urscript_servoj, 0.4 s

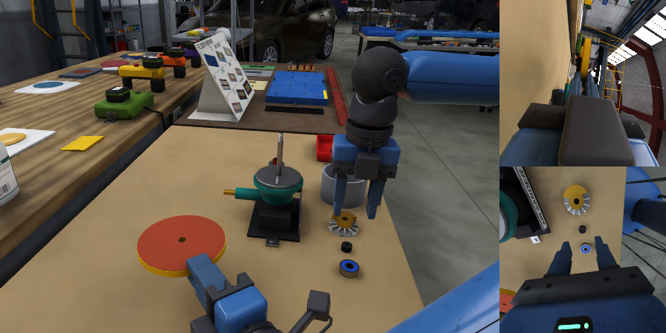R joints -37 -1 96 0 -95 -67, 359 -6 94, 0 0 -100, -97 -24 0, 45. L joints 29 9 39 107 -72 -45, 523 230 95, 81 -59 0, 0 0 100, 10. Torso joints 845. Base. Camera 336 523 416, 34 -83 -44, -92 -39 1
servoj([-0.6474, -0.0215, 1.6833, -0.0048, -1.6607, -1.1637]) # right
rq_move(134) # right
servoj([0.5081, 0.1521, 0.6801, 1.8702, -1.2608, -0.7856]) # left
rq_move(227) # left
set_torso([0.845])
set_base([0.000, 0.000, 0.0000])

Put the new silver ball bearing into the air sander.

servoj([-0.7709, 0.0512, 1.5133, 0.0026, -1.5611, -1.0395]) # right
servoj([0.5071, 0.1509, 0.6815, 1.8725, -1.2620, -0.7867]) # left
rq_move(255) # left
set_base([0.000, 0.000, -0.0001])
